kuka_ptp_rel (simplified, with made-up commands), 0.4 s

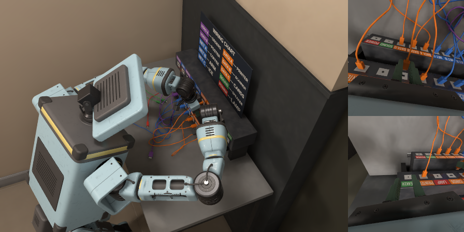R joints 132 51 -91 104 88 -87 54, 555 -264 234, 35 1 -94, 1 100 1, 30. L joints 120 1 -88 66 80 -82 49, 614 -53 165, 32 -9 -94, 27 96 0, 16. Torso joints 427. Base. Camera -188 -888 1388, 42 53 -74, 79 -61 1

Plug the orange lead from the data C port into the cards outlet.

L: PTP_REL {A1 -0.76, A2 -3.39, A3 0.27, A4 -7.96, A5 -0.21, A6 1.06, A7 -4.55}
L: GRIP(0.0)
